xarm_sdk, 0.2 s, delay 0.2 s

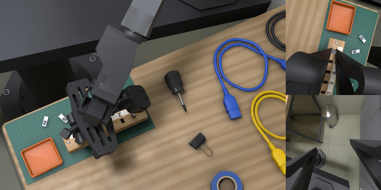R 334 -512 192, 47 29 -83, 48 -88 -4, 66. L 406 93 51, 6 -34 -94, -98 -18 0, 7. Camera 651 144 944, -32 10 -94, 25 97 2
right.set_servo_cartesian([334.1, -512.3, 191.5, -177.3, -33.5, 27.1])
right.set_gripper_position(850)
left.set_servo_cartesian([406.1, 92.6, 50.8, -179.9, -20.3, -79.7])
left.set_gripper_position(95)

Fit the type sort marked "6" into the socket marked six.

right.set_servo_cartesian([333.9, -512.1, 191.5, -177.4, -33.5, 27.1])
left.set_servo_cartesian([405.9, 92.6, 48.5, -180.2, -20.1, -79.6])
left.set_gripper_position(0)
